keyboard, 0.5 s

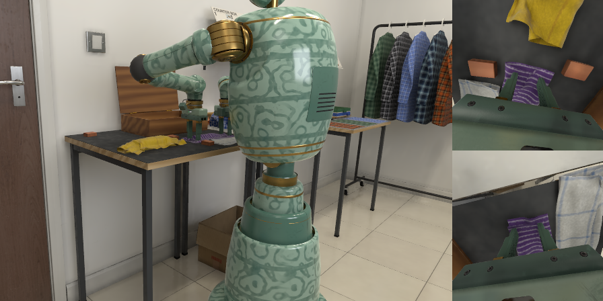R 8 274 1603, 1 100 -1, 75 -1 -66, 41. L -124 274 1454, 0 100 0, -75 0 67, 41. Base. Camera 1094, 1 22 98, 100 -4 0

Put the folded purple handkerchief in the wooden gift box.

R> d1 f1 L> f1
